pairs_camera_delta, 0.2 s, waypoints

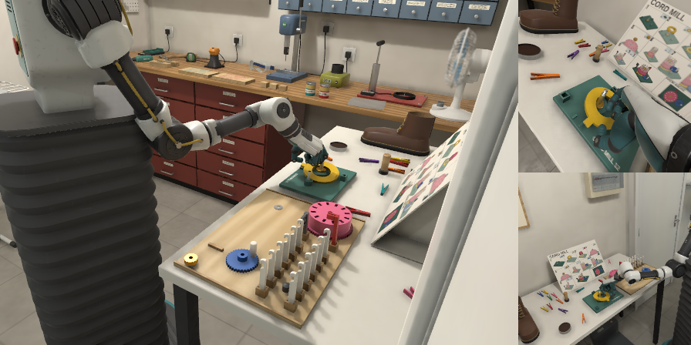R 155 -27 1152, 1 76 65, 99 9 -11, 18, tips 17 24 106, 17 70 108, 6 44 74, -10 40 66, -21 39 60. Base. Camera 535, 5 -89 -45

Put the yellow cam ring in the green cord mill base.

position x=+1 y=-14 z=-7 rotation rx=+0.1 ry=+0.2 rz=-0.2 grip=+1 thumb thumb_x=+0 thumb_y=+0 thumb_z=+0 index index_x=+0 index_y=+0 index_z=+0 middle middle_x=+0 middle_y=+0 middle_z=+0 ring ring_x=+0 ring_y=+0 ring_z=+0 little little_x=+0 little_y=+0 little_z=+0 | base forward=+0 left=+0 turn_left=+0.0
